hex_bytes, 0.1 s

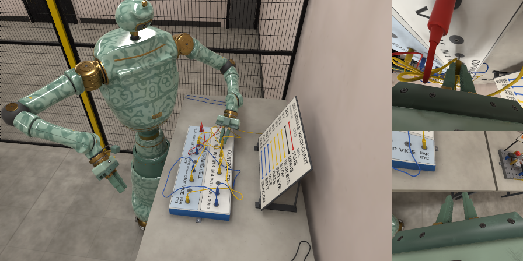R -299 837 621, 55 71 -44, -4 -50 -86, 22. L 108 939 965, -29 67 -68, 92 1 -39, 11. Base. Camera 1024, -2 67 74, 100 2 0

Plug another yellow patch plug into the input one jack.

800800800800800800CDC800800800800800800FFF800800800
